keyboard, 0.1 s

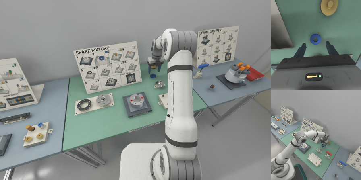R 150 581 696, 0 100 -1, 96 1 29, 70. Camera 1489, 0 76 65, 100 0 0

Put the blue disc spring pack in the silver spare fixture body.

> f4
